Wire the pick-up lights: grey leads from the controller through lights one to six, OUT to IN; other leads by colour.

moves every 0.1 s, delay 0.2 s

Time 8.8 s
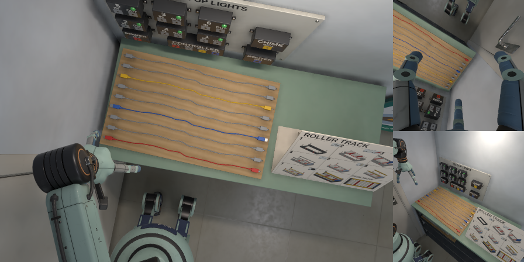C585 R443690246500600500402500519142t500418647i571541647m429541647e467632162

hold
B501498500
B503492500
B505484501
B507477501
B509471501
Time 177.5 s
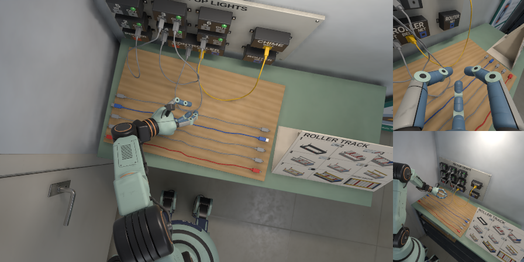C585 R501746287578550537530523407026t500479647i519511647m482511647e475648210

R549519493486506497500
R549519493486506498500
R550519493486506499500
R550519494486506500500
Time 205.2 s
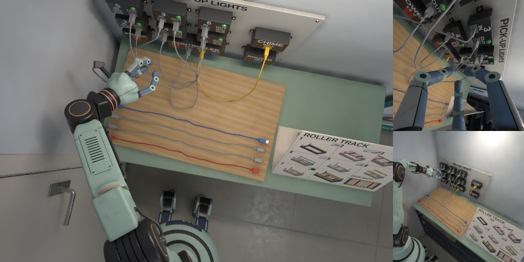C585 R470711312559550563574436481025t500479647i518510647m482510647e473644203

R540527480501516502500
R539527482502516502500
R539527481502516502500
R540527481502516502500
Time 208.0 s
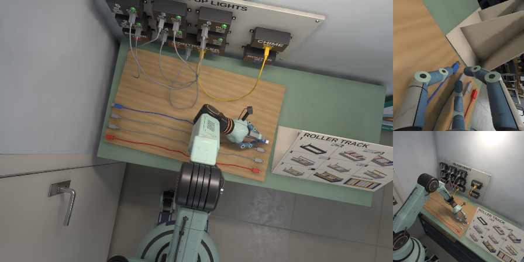C585 R564776265580555475501458409025t500479647i518510647m482510647e504670233

R507510498
R503507499
R501504499
Rm499501500
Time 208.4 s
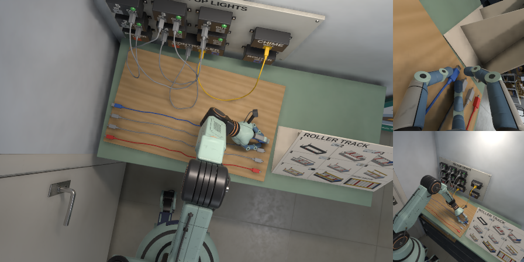C585 R569781264580555475501458409025t500479647i518510647m482510647e507673234

Rt500499500
R500501500500501500500
Rm498501500
Rt500498501
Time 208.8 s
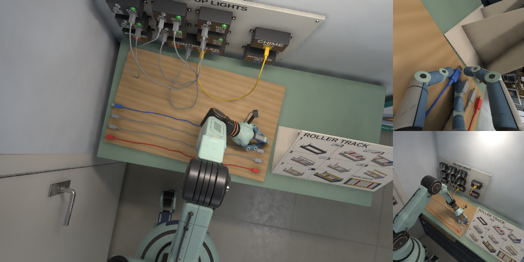C585 R569782263580555476501458409024t500480646i518510647m483510647e507673234

Rm498500500
hold
hold
Rt500497501m498500501
hold
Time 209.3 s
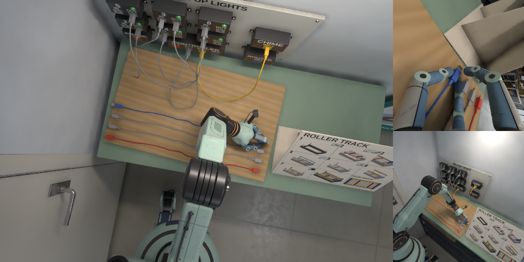C585 R569782263580555475500458409024t500480646i518510647m482511646e507673234

hold
Rt500497502
Rm498500501
hold
Rt500496501
Rt500504501i496498500m503497501
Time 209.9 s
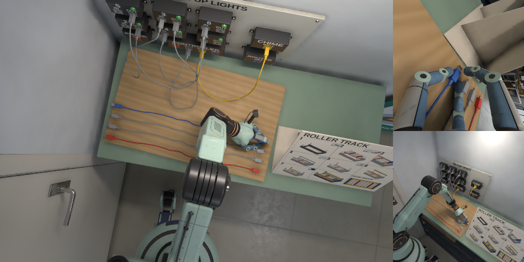C585 R569782264580555475500458409025t500480647i518510647m482511646e507673234

Rt500505500m504497500
Rt500506500i495497500m505497500
Rt500505499i495497500m505497499
Rt500505498i495497498m506496497
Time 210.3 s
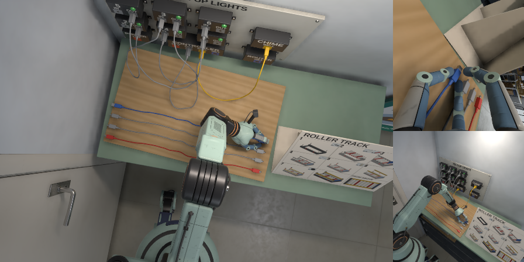C585 R569782264580555475500458409020t500482647i516509647m484510647e507673234

Rt500508496i492495495m510493494
hold
R498496500t500509496i494496496m510492494
R496490501m508491495
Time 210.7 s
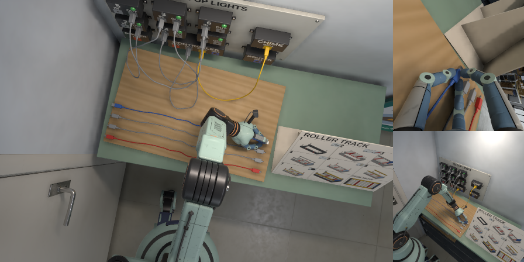C585 R569782263580555475500458409011t500486647i510506645m487509647e507673234

R493483502500499500500m507490495
R490477503500498500500t500510496i497499499m510488494
R490473503500493499500t500512494i495498497m512487492
R491470503500487499500i494497497m513486492
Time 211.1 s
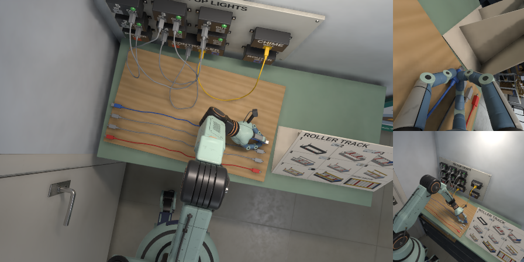C585 R567778264580555475501458409006t500487646i505503642m489510646e506670233

R491468503500484499500t500512494m513485491
R491466503500483499500m512485491
R492465504500483499500i496498498
R492466505500482499500t500511494i497499498m511486491
